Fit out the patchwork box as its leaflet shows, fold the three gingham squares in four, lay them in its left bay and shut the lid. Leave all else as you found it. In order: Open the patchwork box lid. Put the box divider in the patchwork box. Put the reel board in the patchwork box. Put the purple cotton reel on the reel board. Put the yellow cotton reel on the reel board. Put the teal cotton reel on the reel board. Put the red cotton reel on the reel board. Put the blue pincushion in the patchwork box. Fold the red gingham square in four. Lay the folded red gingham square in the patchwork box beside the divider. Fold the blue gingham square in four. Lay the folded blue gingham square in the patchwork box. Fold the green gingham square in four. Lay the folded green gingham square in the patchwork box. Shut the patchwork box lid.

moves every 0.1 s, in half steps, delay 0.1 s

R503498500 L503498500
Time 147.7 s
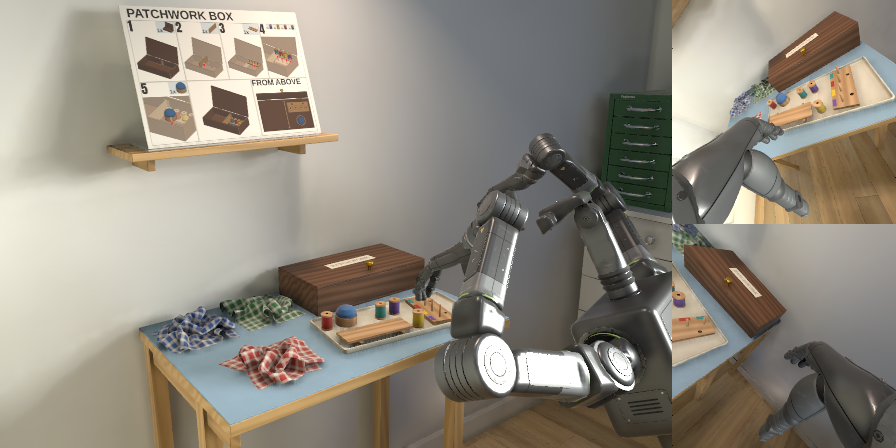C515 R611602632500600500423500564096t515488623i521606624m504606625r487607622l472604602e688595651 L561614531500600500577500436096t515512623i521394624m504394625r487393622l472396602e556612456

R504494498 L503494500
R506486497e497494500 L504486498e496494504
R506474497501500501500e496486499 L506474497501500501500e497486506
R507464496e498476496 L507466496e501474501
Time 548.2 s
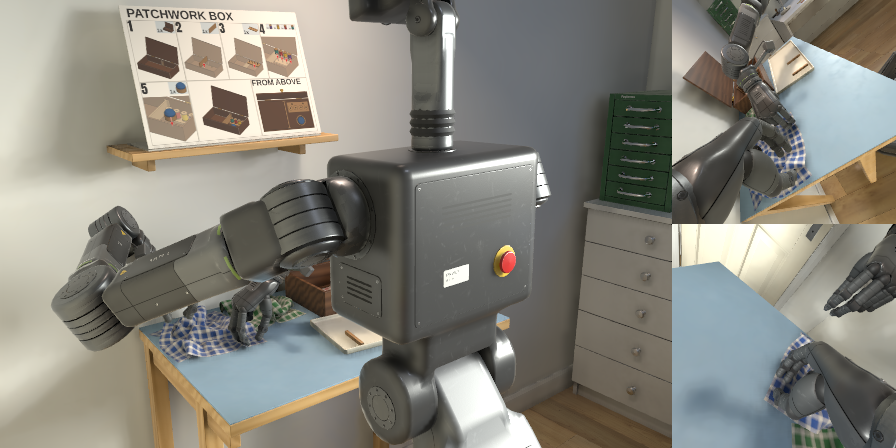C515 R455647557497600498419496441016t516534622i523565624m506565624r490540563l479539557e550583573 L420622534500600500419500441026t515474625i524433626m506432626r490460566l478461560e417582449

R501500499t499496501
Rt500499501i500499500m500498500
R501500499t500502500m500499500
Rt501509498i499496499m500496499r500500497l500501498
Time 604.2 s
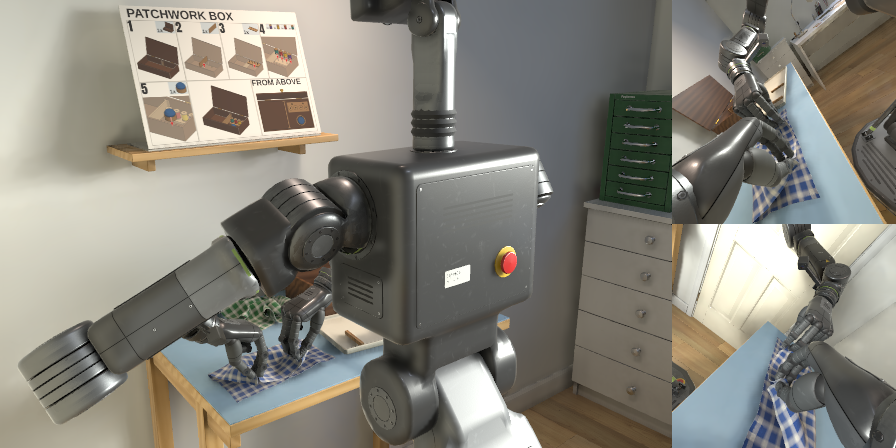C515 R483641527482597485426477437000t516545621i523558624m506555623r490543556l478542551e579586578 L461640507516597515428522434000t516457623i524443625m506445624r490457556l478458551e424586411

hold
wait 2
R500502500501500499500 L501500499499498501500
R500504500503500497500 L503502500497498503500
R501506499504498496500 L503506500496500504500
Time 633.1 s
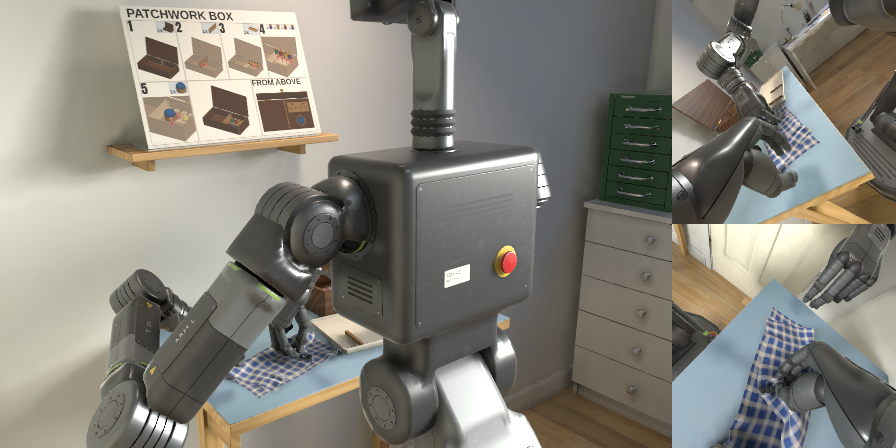C515 R481644536520597513420524446000t516544622i523556625m506555624r490543556l478541551e559579578 L449634503516598513423520440030t515475625i524430625m506430625r490460566l479461560e441608413

R494500495497500503500
R494498495497500503500
R496498496
hold
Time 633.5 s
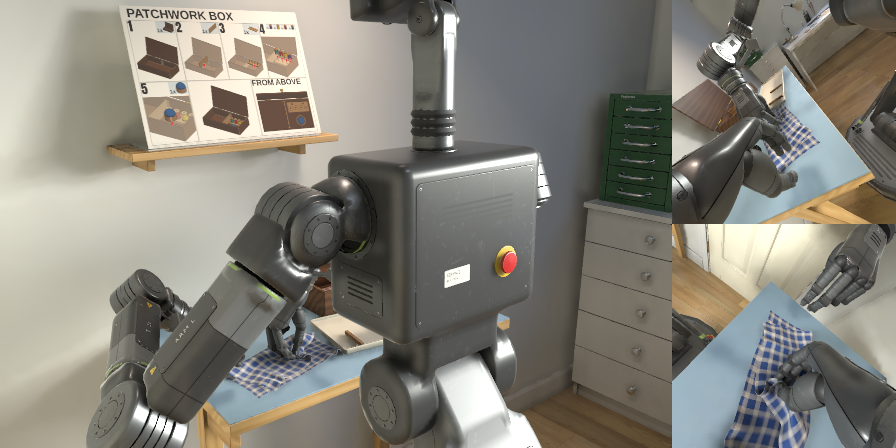C515 R480644534518598512419521445000t516544622i523556625m506555624r490543556l478541551e559580577 L449634503516598513423520440030t515475625i524430625m506430625r490460566l479461560e441608413

hold
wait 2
R506496503499500501500t501504499i499496499m500497499r500500501l500500501
R507496504496500507500t500494501i500504500m500505501r500497503l501499504
R509496505491500513500t499491502r500498506l501498507
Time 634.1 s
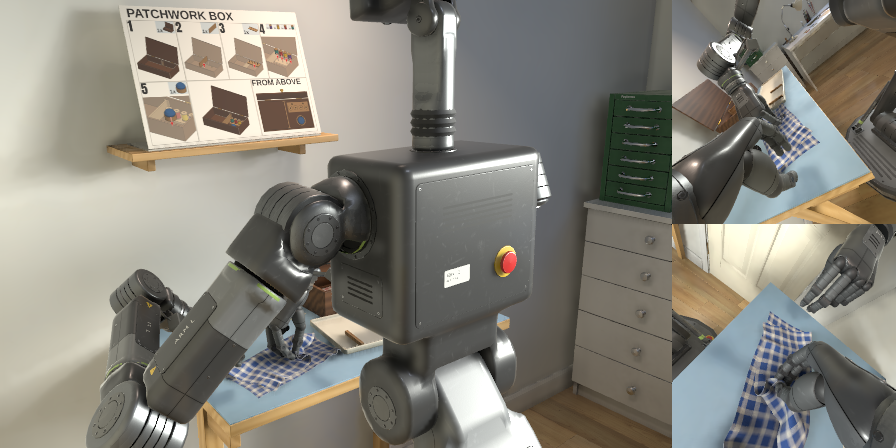C515 R479643534517598511419520445000t516543622i523556625m506555624r490543556l478541552e559580577 L449634503516598513423520440030t515475625i524430625m506430625r490460566l479461560e441608413

R509494505489500517500t499484502i501510500m500511501r500498508
R507492504491500516500t500483502i501512501m500512501l500499504 Lt500496500i500502500m500502500
R506492503492500512500t500488501r500500504e523500505 L504500501501500499500t500494500i500504500m500504500
R503492500495500509500l500500501 L509500503i500504500m500504500
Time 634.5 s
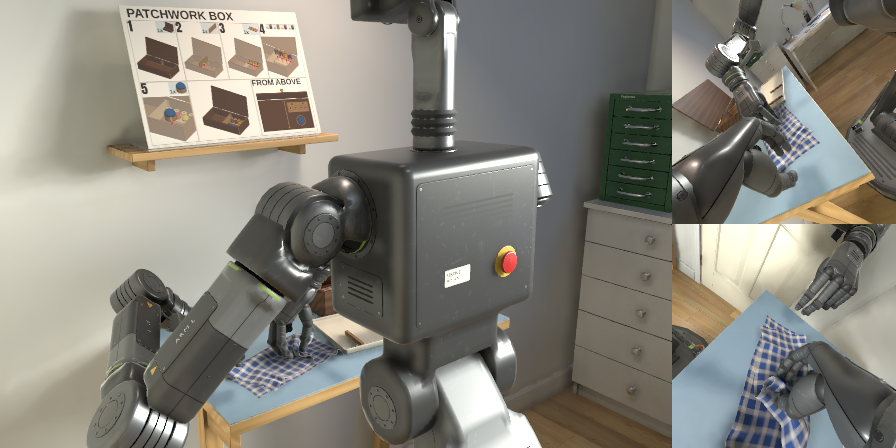C515 R480643535506600504417507444026t515527625i524567625m506568625r490540565l479539558e566582578 L449634503516598513423520440027t515473625i524431625m506431625r490460566l479461560e441608413

R501490501495500509500 L516502504501500496500t500496500i500504500m500504500
R503486503492498512500 L524502506503500494500i500504500m500504500
R503486503489498515500 L530504506505500494500t500496499i500501500m500501500r500500499
R506488503489498517500 L533506509505500494500t500499500i500501500m500501500r500501500
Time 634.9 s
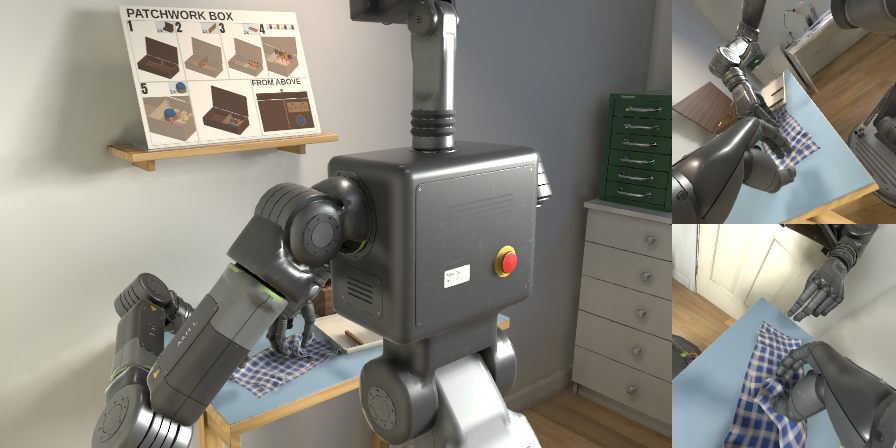C515 R480640535498600499418498443032t515523625i524570625m506570625r490540566l478539559e570582579 L453635504519597515424524440017t515469625i524437625m506437625r490460566l479461560e442609413

R506492500489498517500 L531506507505500494500t500496499i500501500m500501500r500500499
R504494501489498515500 L531506507505500494500t501491498i499505499m500505499r500500498l500500498
R504498501489498515500 L530506509505500494500t500499500i500501500m500501500r500499500l501500500
R504498501488500516500 L530506509504500493500t500504501r500500501
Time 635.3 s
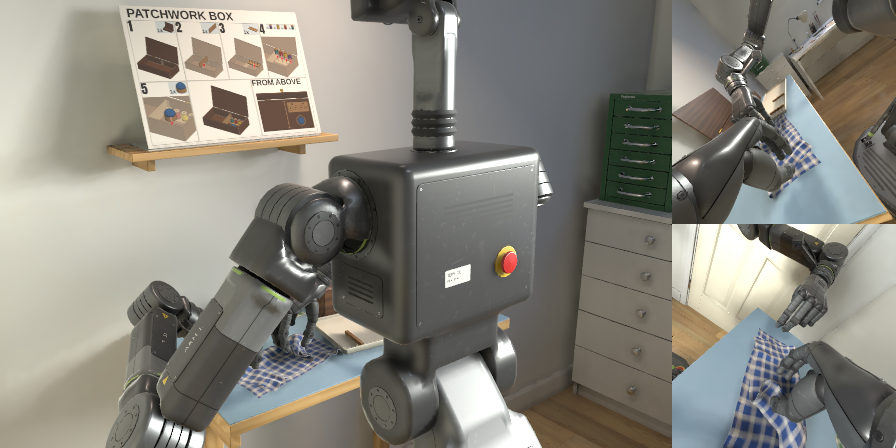C515 R480639535488599492419486443032t515523625i524570625m506570625r490540566l478539559e577584579 L459636506523596518425529441011t515464624i523438625m506438625r490460565l478461559e446612413

R506500500488500516500 L530504509503500494500l500500501
R507500498489498517500 L533506509505500494500
R507498498491498516500 L531506507505500494500
R507498498491500513500 L531506507505500494500
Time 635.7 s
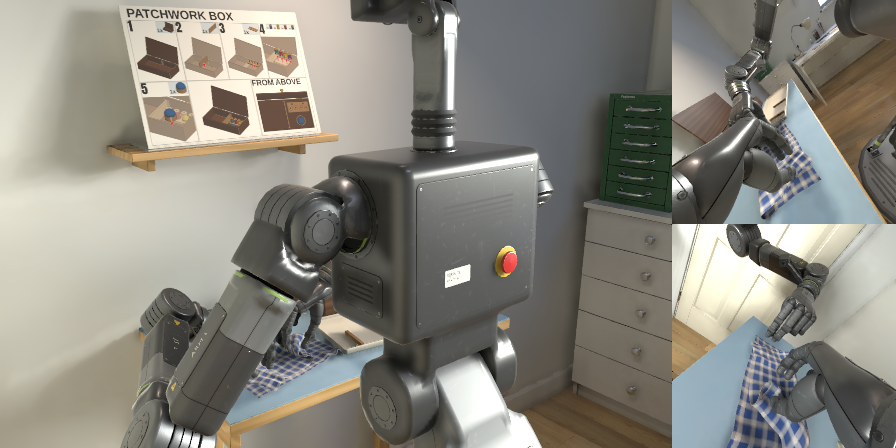C515 R481639534475595483423470444032t515523625i524570625m506570625r490540566l478539559e583588577 L466638508528594522426535442015t515468625i524438625m506438625r490460566l478461559e449615413

R504500498492500509500 L529504508504500496500
R504500498495500506500 L524504506503500494500e521514504
L517504505503500494500
L511502502
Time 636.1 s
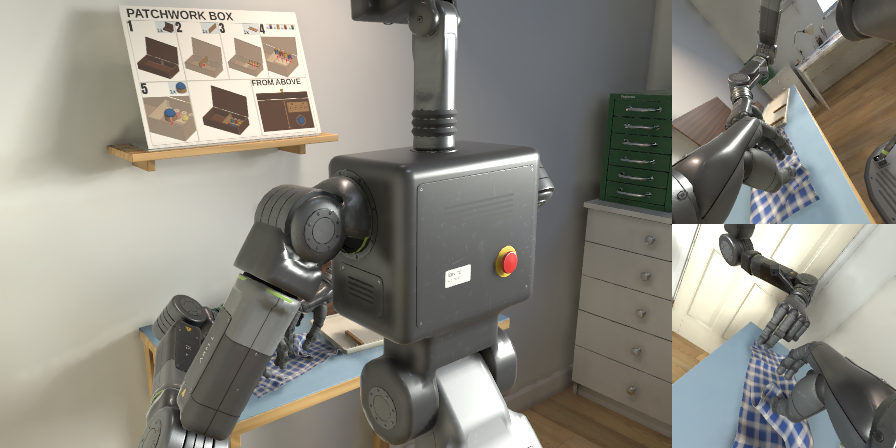C515 R482639534470593478425463446032t515523625i524570625m506570625r490540566l478539559e587591575 L472639509531592524428540443015t515468625i524438625m506438625r490460566l478461559e453617413

L507500501
hold
hold
hold
R500502500 L499502501
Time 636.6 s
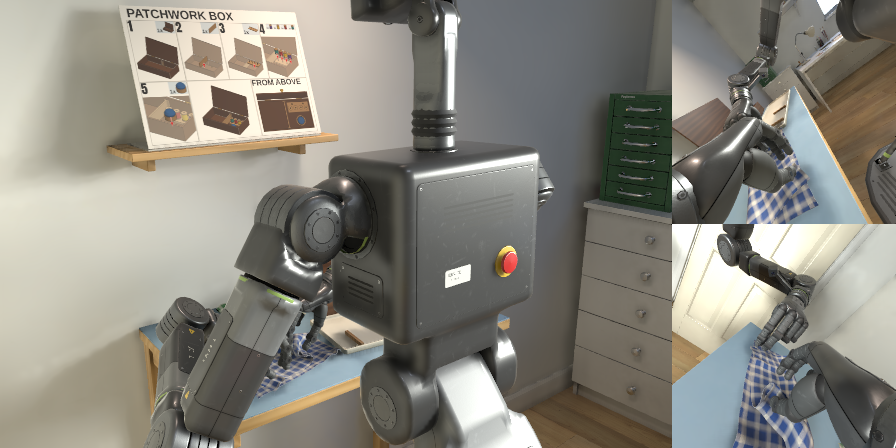C515 R482639534470593478425463446032t515523625i524570625m506570625r490540566l478539559e587591575 L473640510532591525428540444015t515468625i524438625m506438625r490460566l478461559e455618413

R500504500 L500504500
R503508500 L500506500
R504508498 L500510500
R503510500 L500512500
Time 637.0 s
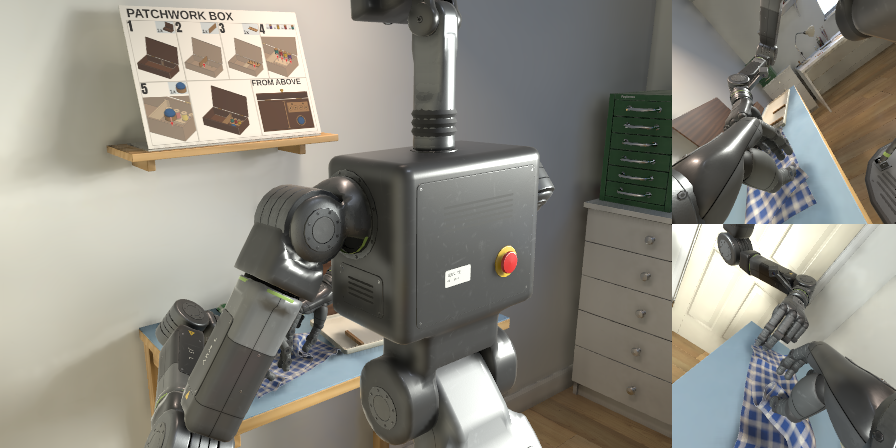C515 R482640534470593478425463446032t515523625i524570625m506570625r490540566l478539559e587592575 L473641510532591525428540444015t515468625i524438625m506438625r490460566l478461559e455618413

R503510500 L501510501
R503510500 L500510500
R504510501499500501500 L500510500
R503508500 L500508500
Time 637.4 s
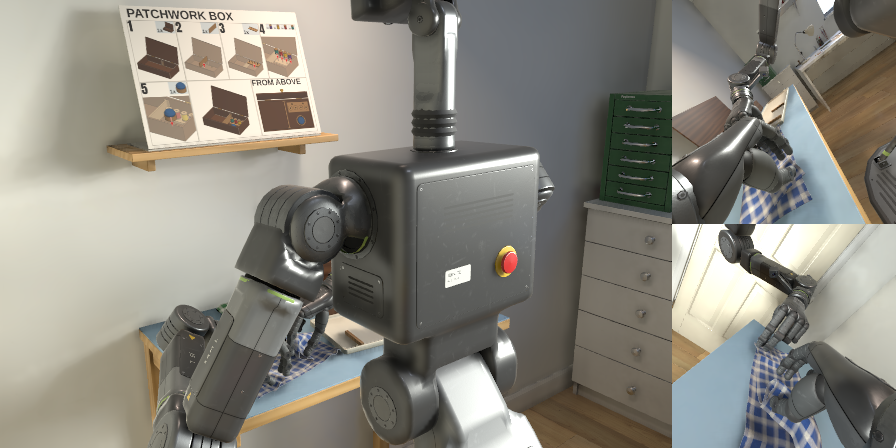C515 R482643533470593478425463446032t515523625i524570625m506570625r490540566l478539559e588593574 L473643510532591525428540444015t515468625i524438625m506438625r490460566l478461559e456618413

R501506501 L500506500
hold
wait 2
R503498500 Lt499502500
R504500501
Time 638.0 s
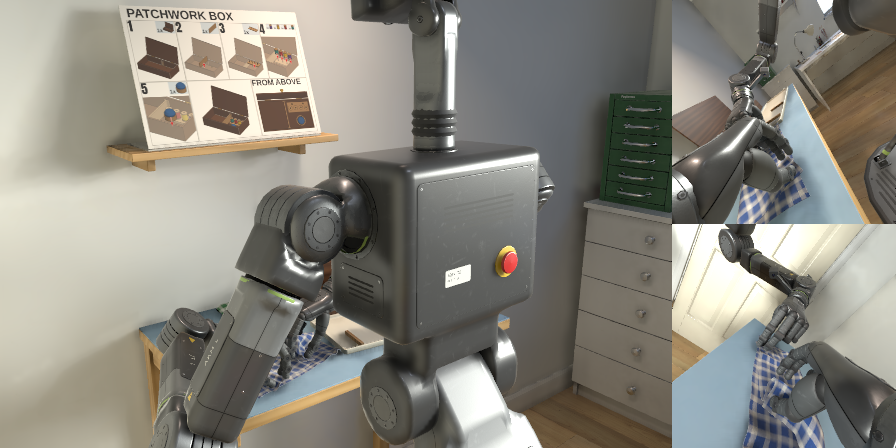C515 R483644534469593478425462446032t515523625i524570625m506570625r490540566l478539559e588594573 L473644510532591525428540444014t515467624i524438625m506438625r490460566l478461559e456619413

R507500504
R510500507
R512500508
R510500507
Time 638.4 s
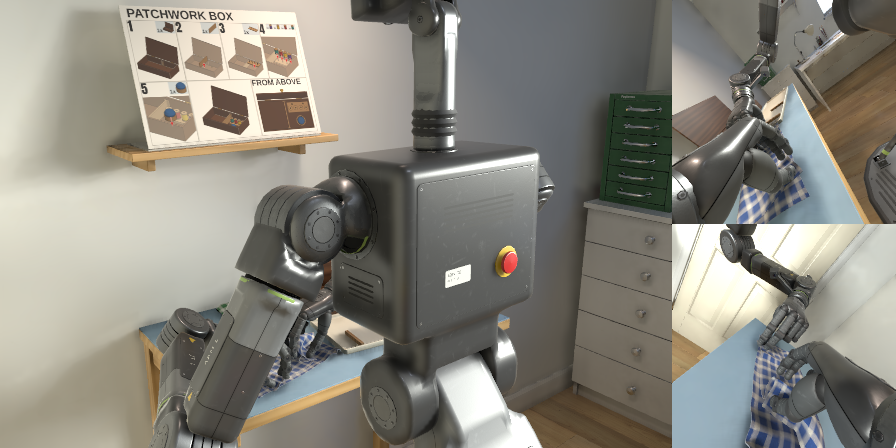C515 R484644534469593478425462446032t515524625i524570625m506570625r490540566l478539559e590594573 L473645510532591525428540444014t515467624i524438625m506438625r490460566l478461559e456619413

R510502507e507492504 Lt500503500
R513502507e510492504 Lt500503501
R513500507t500498500
R511500505
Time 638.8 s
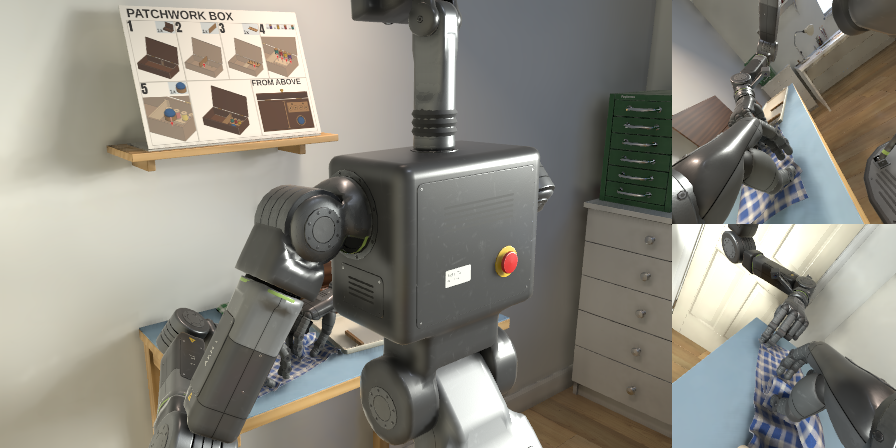C515 R486644535469593478425462446030t515525624i524570625m506570625r490540566l478539559e592592574 L473644510532592525428540444015t515468624i524438625m506438625r490460566l478461559e456619413

R511500505t500497500
R511500505t500497500
R509500505t500496500 Lt500503501
R506500503
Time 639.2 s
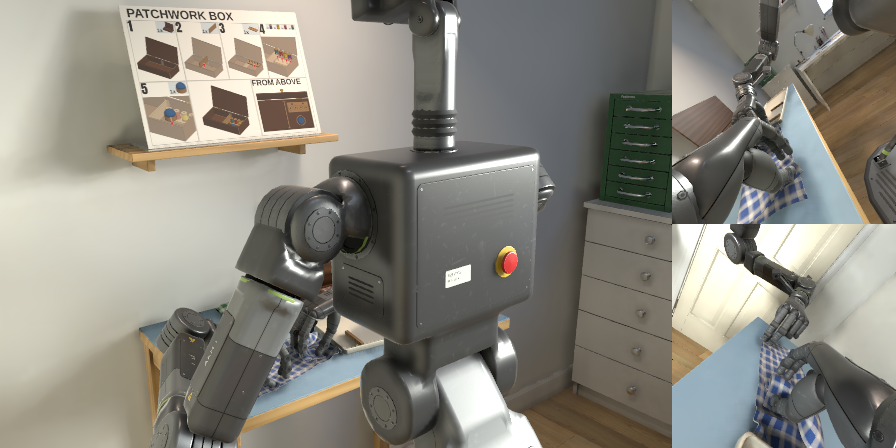C515 R489644537469593478425462446031t515525624i524570625m506570625r490540566l478539559e594592574 L473644510532591525428540444015t515468624i524438625m506438625r490460566l478461559e456619413

hold
hold
hold
L499502499t500504500
Rt501497501 L497500497
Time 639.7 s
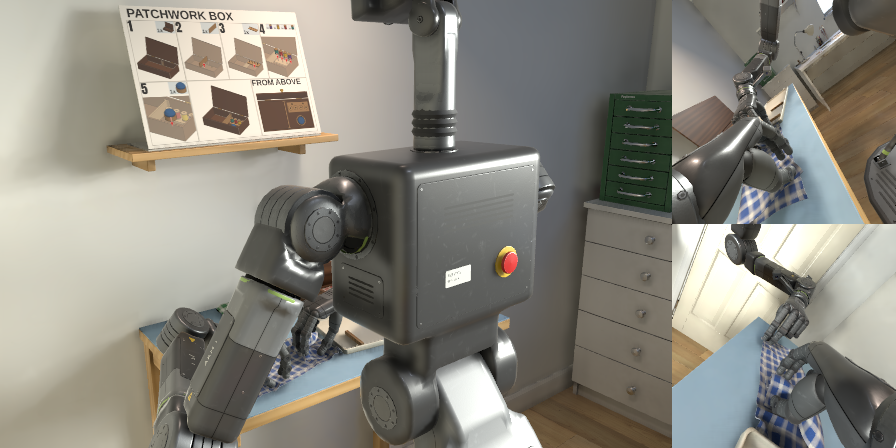C515 R489644537469593478425462446032t515524624i524570625m506570625r490540566l478539559e595592574 L473644510532591525428540444015t515468625i524438625m506438625r490460566l478461559e456619413

L491500495
Rt501496501 L488500492
L488500492
Rt500496501 L490500490
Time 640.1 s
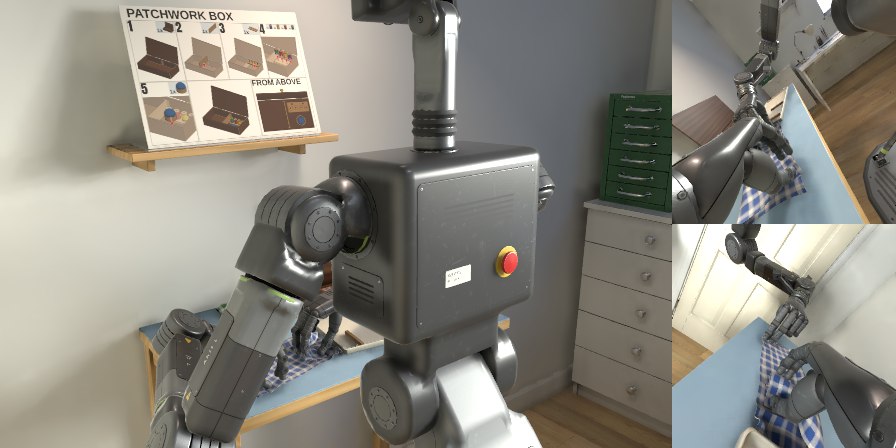C515 R489644537469593478425462446032t515524624i524570625m506570625r490540566l478539559e595592574 L471644508532591525428540444016t515468624i524438625m506438625r490460566l478461559e456618412

L488500492t500503501
L488500492
L488500492
L488500492
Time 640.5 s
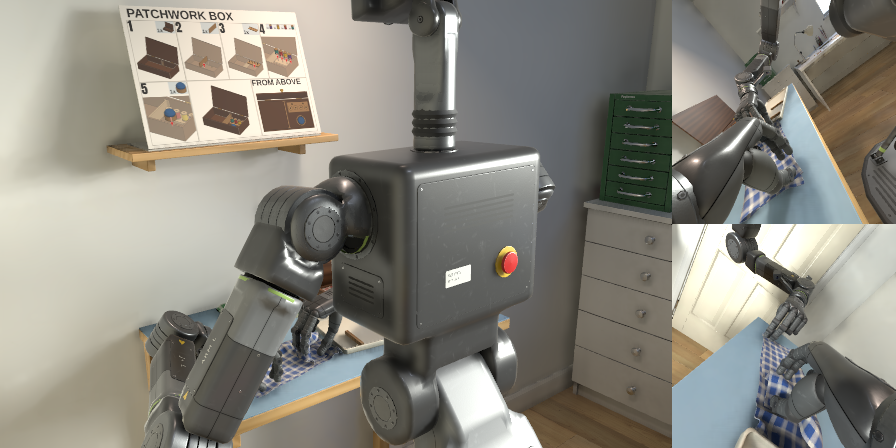C515 R489644537469593478425462446032t515524624i524570625m506570625r490540566l478539559e595592574 L469644506532591525428540444016t515468624i524438625m506438625r490460566l478461559e455617411

Rt500496501 L490500493
L493502496
Rt500495501
L500500500
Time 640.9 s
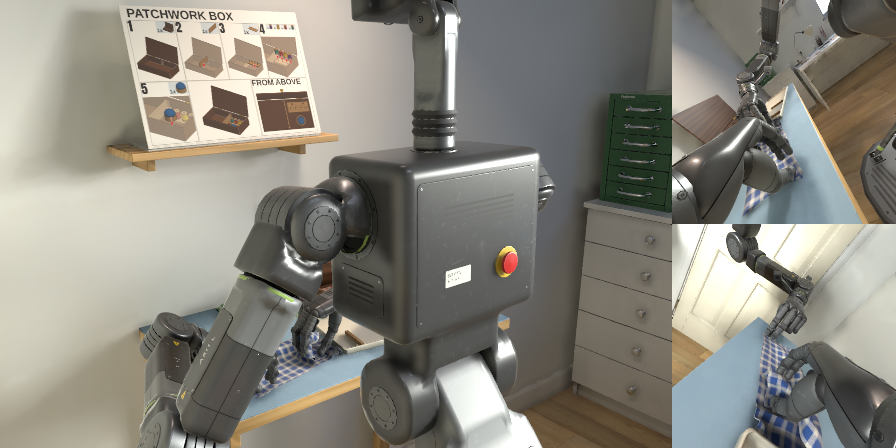C515 R489644537469593478425462446032t515524625i524570625m506570625r490540566l478539559e595592574 L467644505532591525428540444015t515467624i524438625m506438625r490460566l478461559e454616410

hold
Rt501495500
Lt499504501
R499502499 L497500500
R496502496 L496500499
R493502493 L490500496t499505501
R490502490 L487500493
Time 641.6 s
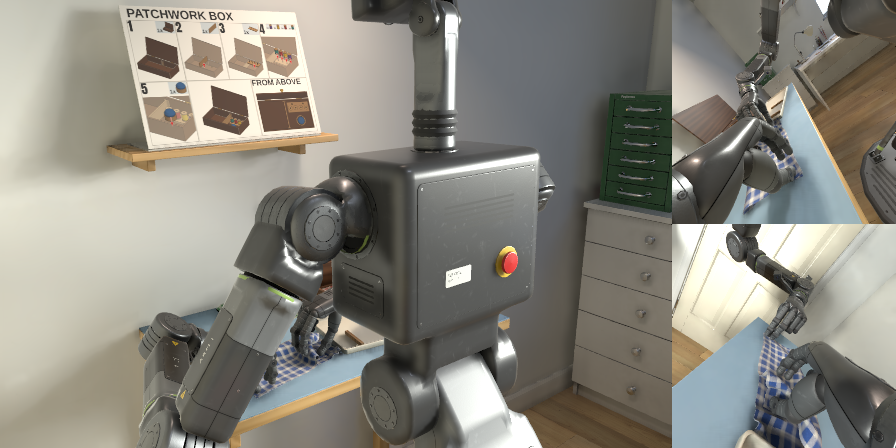C515 R489644537469593478425462446033t515522624i524570625m506570625r490540566l478539559e595592574 L466644505532591525428540444015t515468624i524438625m506438625r490460566l478461559e454616409

R487504491 L484500493
R487504491t500498500 L486502492t500504501
R488504489 L486502492
R487504488 L484500493
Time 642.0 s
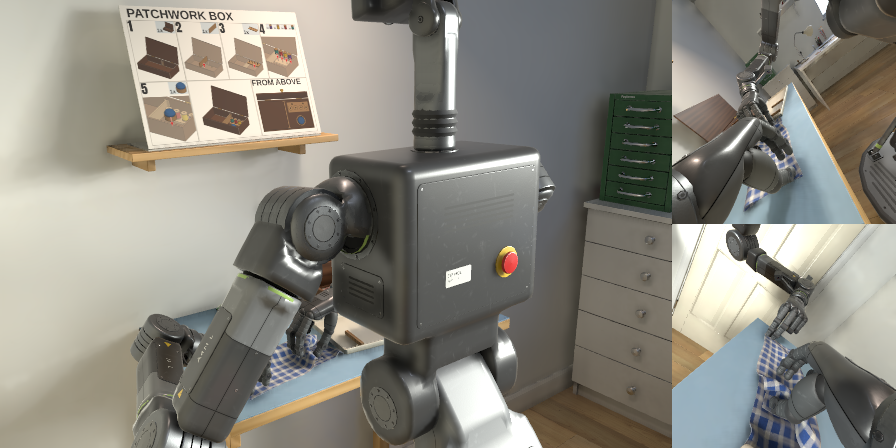C515 R487644535470593478425462446033t516522624i524570625m506570625r490540566l478539559e592592574 L463644503532591525428540444015t514468624i524438625m506438625r490460566l478461559e453615408

R485502489t499498501 L486500495
R487502491t499499501 L486500495
R491504492 L490502496t500504501
R493504493 L491502497
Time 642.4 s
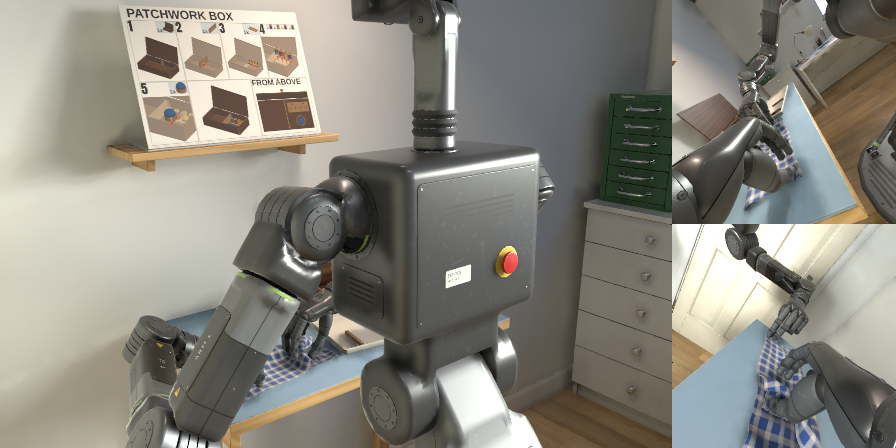C515 R484644533470593478425462446033t515523625i524570625m506570625r490540566l478539559e589593574 L460644501532591525428540444015t515468625i524438625m506438625r490460566l478461559e452614408

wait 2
Lt500505501
hold
Rt501498500
hold
R504504501
R509502503
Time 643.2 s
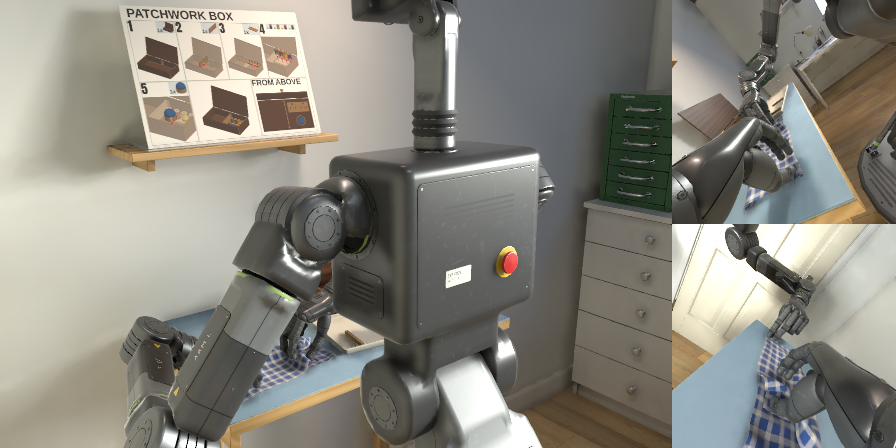C515 R483644532470593478425462446032t515523624i524570625m506570625r490540566l478539559e588593574 L459644501532591525428540444015t515468625i524438625m506438625r490460566l478461559e452614407

R510502504
R511500505500500500500
R513500507 Lt500506501
R513500507
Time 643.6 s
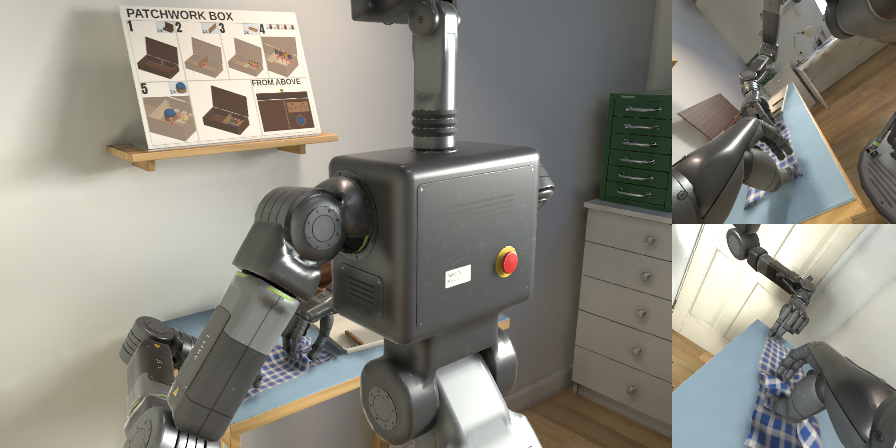C515 R485644533469593478425462446031t515524624i524570625m506570625r490540566l478539559e590593574 L459644501532591525428540444015t515468625i524438625m506438625r490460566l478461559e452614407

R513500507
R513500507t500496501
R513500507
R513500507
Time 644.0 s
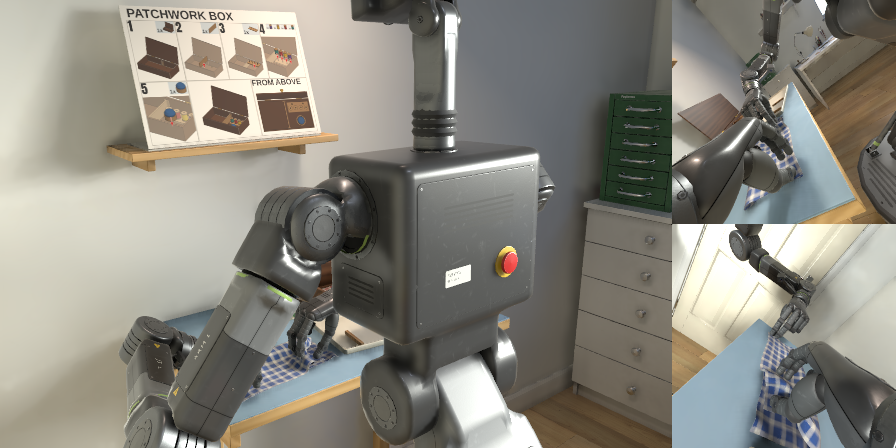C515 R488644534469593478425462446031t515524624i524570625m506570625r490540566l478539559e593593574 L459644501532591525428540444015t515468625i524438625m506438625r490460566l478461559e452614407

R513502507
R513502507
R511502505
R511502505t500495500
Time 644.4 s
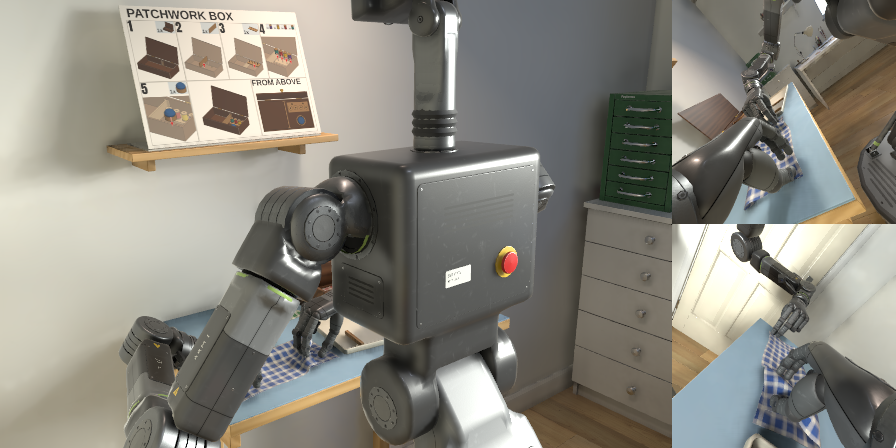C515 R490644535469593478425462446031t515524624i524570625m506570625r490540566l478539559e596592573 L459644501532591525428540444015t515468625i524438625m506438625r490460566l478461559e452614407

R511502505
R509502503
R506500503
Lt500506500
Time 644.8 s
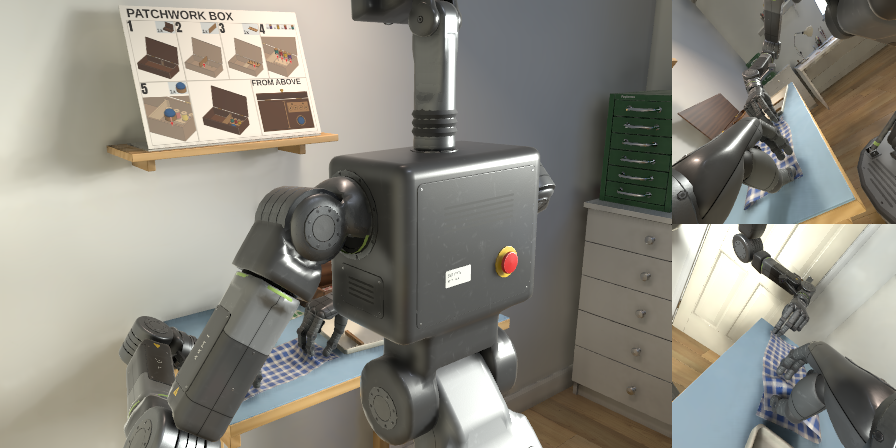C515 R493644536469593478425462446031t515524624i524570625m506570625r490540566l478539559e598592573 L459644501532591525428540444015t515468625i524438625m506438625r490460566l478461559e452614407

Rt500495501
hold
hold
Lt500504501
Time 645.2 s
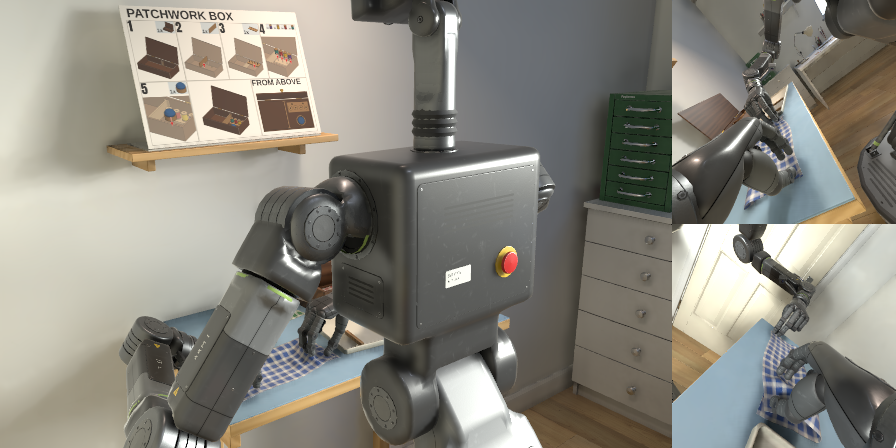C515 R493644536470593478425462446032t515523624i524570625m506570625r490540566l478539559e598592573 L459644501532591525428540444017t515469624i524438625m506438625r490460566l478461559e452614407

L501498501
R499496501 L501494501
R499488501 L500488500t500503501
R501478501t499497501 L500478500t500501501
R500472500t500506500i500495500m500495500e502482510 L501472501t500504500i500493500m500493500e497498500
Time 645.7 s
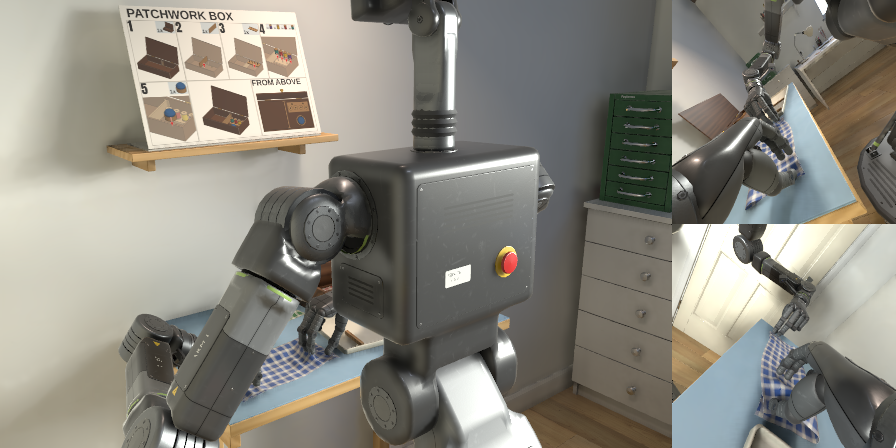C515 R493642536470593478425463446036t515519625i524570625m506570625r490540566l478539559e598591573 L459643501532592525428540444020t515473625i524438625m506438625r490460566l478461559e451613407

R500474500t500508500e499482510 L500472500501500499500t500508499i500488500m500488500e499500501
R497480500499500501500t500509499i500494500m500495500 L494478497504500496500t500513499i500484500m500484500
R491488497497500503500t500507499i500494500m500494500 L486484495505500494500
R480492495496500504500t500506500i500495500m500495500 L474490490505500491500t500506500
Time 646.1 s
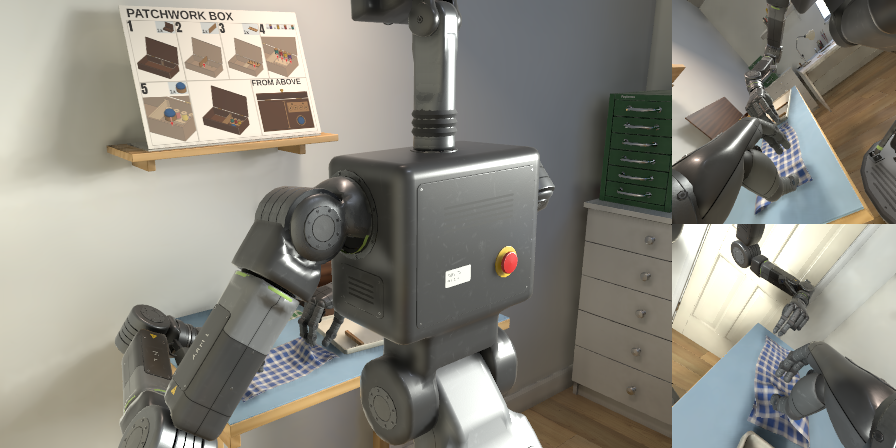C515 R492638536469592478425462446023t515527625i524564626m506565626r490540566l478539559e599588575 L459638501534590526429543444043t515482624i524424625m506424625r490460566l478461559e451613407

R471496492496500504500t500504500i500494500m500494500 L464492486507500490500
R466498490499500504500t500504500i500494500m500494500 L456494483508500491500
R463498490499500504500t500505500i500494500m500494500 L453494480507500493500
R464498488496500504500t500505500i499494500m500494500 L450494480505500491500
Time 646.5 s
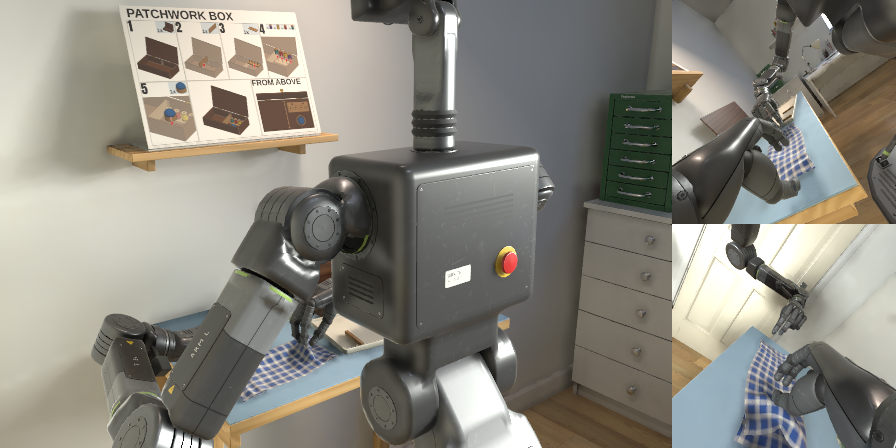C515 R486637534466591476426459447010t515533625i524557626m506558626r490540566l478539559e594591575 L451636497539587531432550447050t515486624i524421625m506421625r490460566l478461559e450612406

R469500490496500504500t500505500i499494500m500494500 L451496482505500491500
R474502490t500506500 L456500483507500490500
R477508489499500504500t500505499i500497499 L460500484508500488500
R480512487499500504500m500499499 L460502487509500487500e496506519
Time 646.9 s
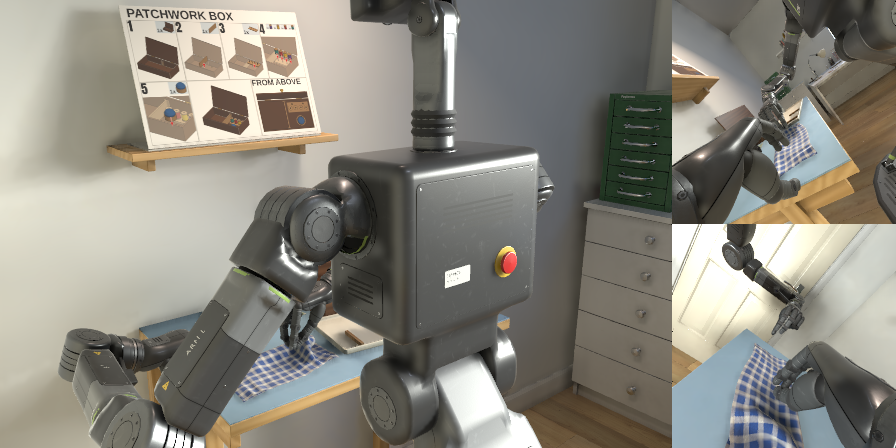C515 R479637532464590474427456447000t515539625i523551626m506551626r490540566l478539559e588594574 L441636493545582535436558449050t515486624i524421625m506421625r490460566l478461559e447610406

R483516489497500503500t500505498i500497499m500497498r500500499 L460506487511500485500
R487514493497500503500t501510497i499495498m500495497r500500497l501500498 L461510489512502484500
R491510495t501510497m500495498 L463512490512502484500
R497504497t500503499i499498499m500498499r500500497l501500497 L466512493511500485500
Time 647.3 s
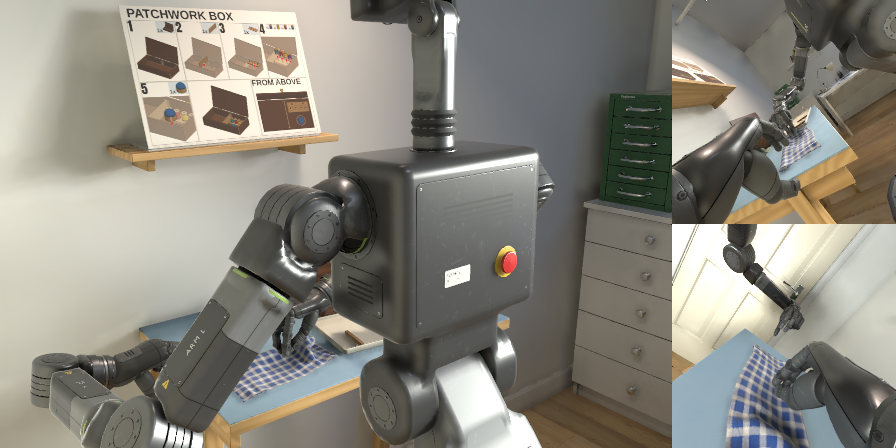C515 R476641529462588472429453448000t515542624i524550625m506550625r490540564l479539558e585597571 L433637491554573542443569456050t515486624i524421625m506421625r490460566l478461559e446611411

Rr500500497 L471510492508500488500
R501500501l500500498 L480508495507500493500e483494515
Rr500501498l500501498 L486506498504500496500e483490506
Rl500501499 L493502499501500499500e489492503
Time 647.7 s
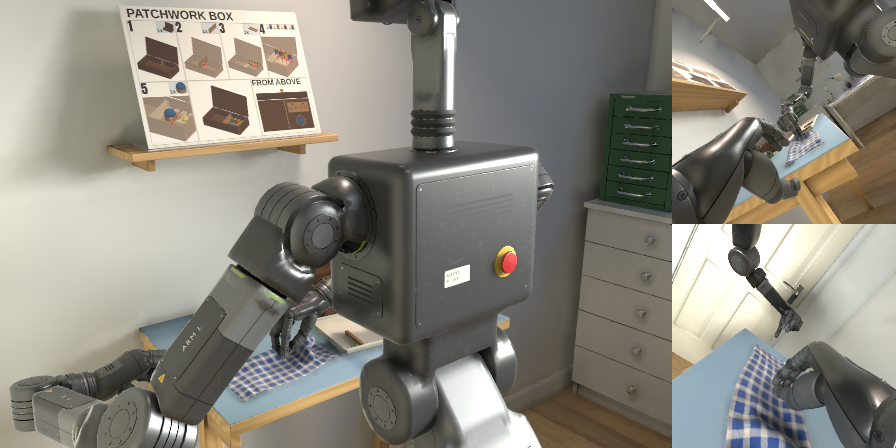C515 R475641529462588472429453448000t515541624i524550625m506550625r490540561l479540555e584598571 L427639489560565547449576460050t515486624i524421625m506421625r490460566l478461559e443611416

Le496496502
L503498500500500500500
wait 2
R501500501 L501498501
R501504501
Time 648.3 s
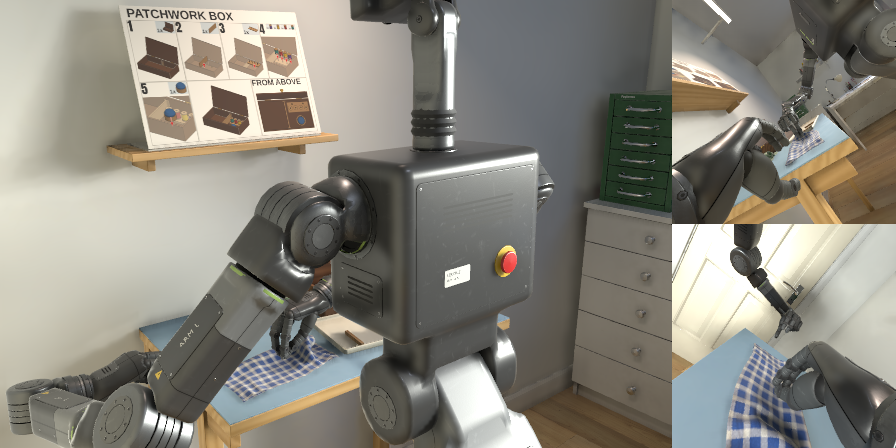C515 R475641529462588472429453448000t515541624i524550625m506550625r490541560l479540555e584598571 L426639489560565547449576460050t515486624i524421625m506421625r490460566l478461559e442610416

R503508500
R503508500
R503510500
R501510501
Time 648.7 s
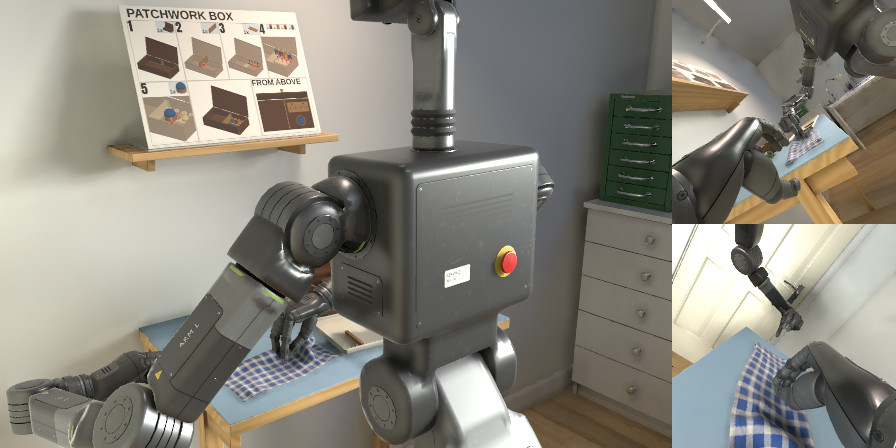C515 R475643529462588472429453448000t515541624i524550625m506550625r490541560l479540555e584599570 L426639489560565547449576460050t515486624i524421625m506421625r490460566l478461559e442610416

R503510503
R503510503
R503508500
R501506499i499496499
